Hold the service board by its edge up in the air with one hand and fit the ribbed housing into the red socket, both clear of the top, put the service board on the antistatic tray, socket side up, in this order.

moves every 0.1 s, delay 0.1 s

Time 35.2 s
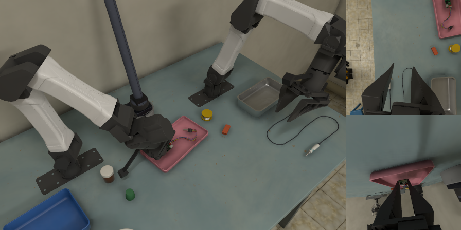C546 R495681387546570554427496568021 L580645389471592475460512591045

hold
hold
hold
hold
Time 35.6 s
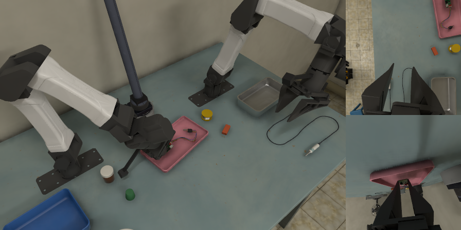C546 R495681387546570554427496568021 L580645389471592475460513591045

hold
hold
hold
hold
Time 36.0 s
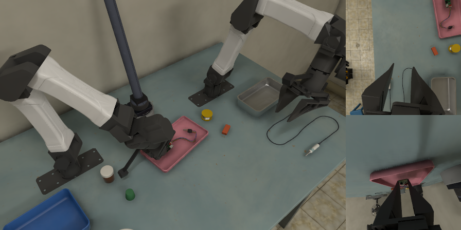C546 R495681387546570554427496568021 L580645389471592475460513591045

hold
hold
hold
hold
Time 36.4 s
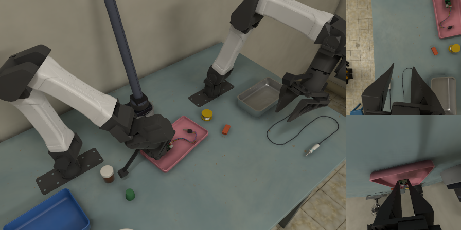C546 R495681387546570554427496568021 L580645389471592475460513591045

hold
hold
hold
hold
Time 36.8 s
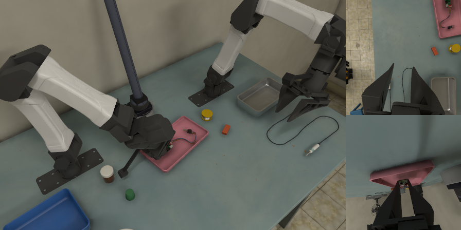C546 R495681387546570554427496568021 L580645389471592475460513591045

hold
hold
hold
hold
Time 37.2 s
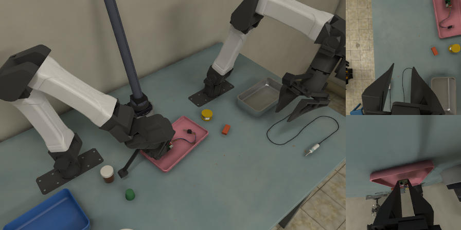C546 R495681387546570554427496568021 L580645389471592475460513591045

hold
hold
hold
hold
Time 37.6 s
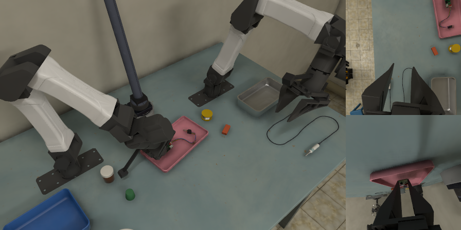C546 R495681387546570554427496568021 L580645389471592475460513591045

hold
hold
hold
hold
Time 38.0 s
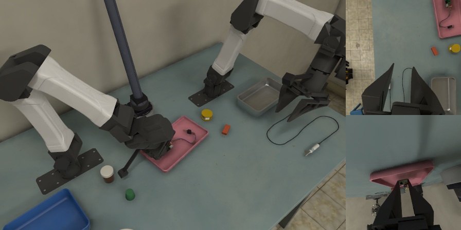C546 R495681387546570554427496568021 L580645389471592475460513591045

hold
hold
hold
R502503499
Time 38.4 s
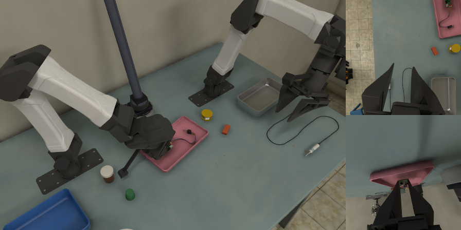C546 R495681387546570554427496568021 L580645389471592475460513591045

R502505500
R502508500498500498500
R502508500
R503506499
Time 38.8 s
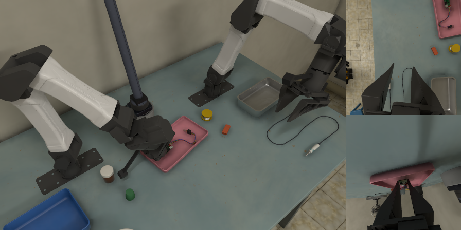C546 R494683387546570554426496567021 L580645389471592475460513591045

hold
hold
hold
hold
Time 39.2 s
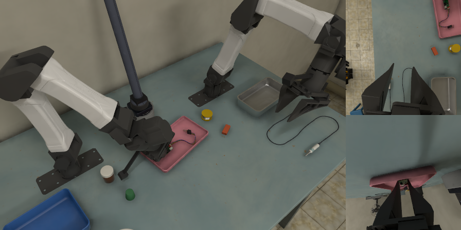C546 R495684387547570554426498568021 L580645389471592475460513591045

hold
R502500499500500499510
R502499499
R502496499
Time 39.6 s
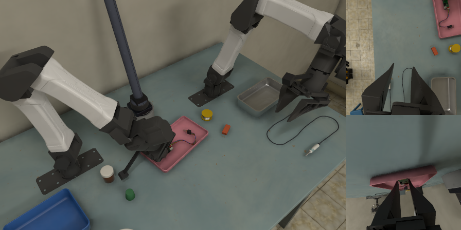C546 R495684387547570554426498568031 L580645389471592475460513591045

R502492499
R503485495
R502478489
R502468480
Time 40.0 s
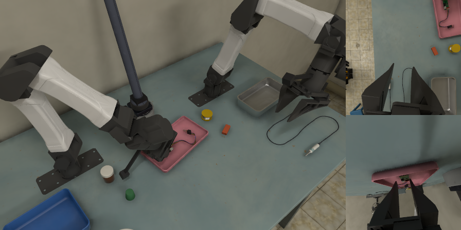C546 R497679384550569552427500569031 L580645389471592475460513591045

R501461473500499502500
R499458469
R496461470
R492470476
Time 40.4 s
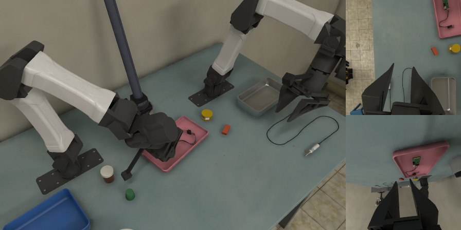C546 R502665373553569550429504571031 L580645389471592475460513591045

R489479484
hold
R488496500
hold
